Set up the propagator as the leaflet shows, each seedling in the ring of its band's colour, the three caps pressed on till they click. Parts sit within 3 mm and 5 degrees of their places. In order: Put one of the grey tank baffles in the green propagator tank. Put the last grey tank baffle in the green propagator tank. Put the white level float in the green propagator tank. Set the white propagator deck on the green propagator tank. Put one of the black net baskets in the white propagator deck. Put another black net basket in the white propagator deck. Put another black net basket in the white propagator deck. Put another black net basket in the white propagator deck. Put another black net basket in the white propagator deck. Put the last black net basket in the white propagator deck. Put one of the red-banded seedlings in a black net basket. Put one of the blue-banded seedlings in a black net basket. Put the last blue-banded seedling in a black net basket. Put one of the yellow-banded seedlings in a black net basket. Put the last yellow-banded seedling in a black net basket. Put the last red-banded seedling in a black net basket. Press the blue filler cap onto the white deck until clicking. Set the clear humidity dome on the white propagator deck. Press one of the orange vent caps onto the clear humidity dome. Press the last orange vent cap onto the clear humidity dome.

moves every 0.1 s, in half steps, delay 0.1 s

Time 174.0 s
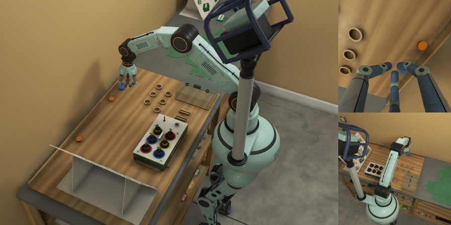C546 R450839631493600503410493544012t500485646i512507646m488507646e522735589

R460528557t500502499i497498499m503498499
R476526535t500498501i502501501m498501501
R488514515t500503499i497498498m503498498
R496504504t500500501i502501501m498501501
hold
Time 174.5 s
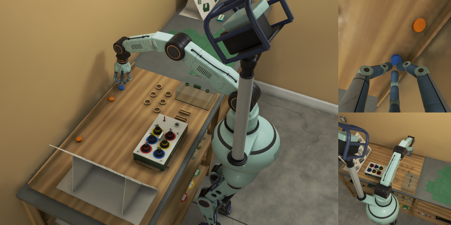C546 R442845642492600504411491544009t500487646i511506645m490506645e516751596

R500500500500500502500
Rt500499500
hold
R500502500
R500514500
R500524500
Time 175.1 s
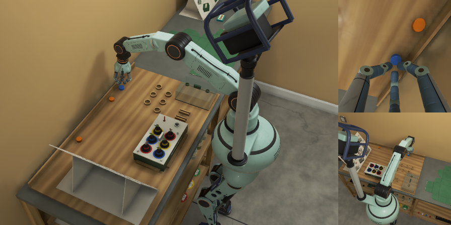C546 R442845642491600504411490544013t500486646i512507646m488507646e516751596

R500530500
R500528500
R500524498
R502518498
R510508495
